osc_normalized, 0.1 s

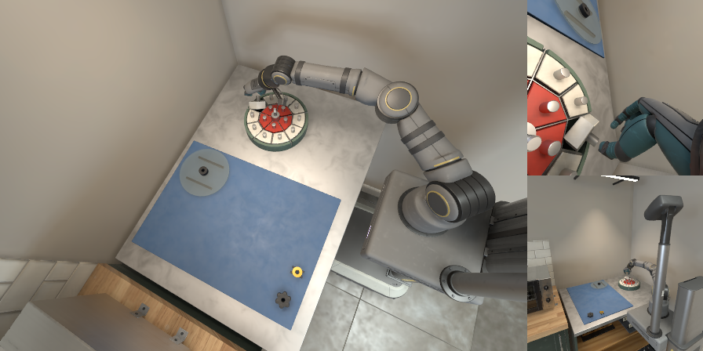R 702 -186 106, 19 -38 -91, 90 43 0, 15, tips 13 20 104, 13 59 105, 5 37 62. Base. Camera 342 320 855, 24 -28 -93, -90 -43 -10

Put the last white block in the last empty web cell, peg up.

[0.000, 0.000, -0.008, 0.000, 0.000, 0.000, 0.62, 0.000, 0.000, 0.000, 0.000, 0.000, 0.000, 0.000, 0.000, 0.000, 0.000, 0.000, 0.000]
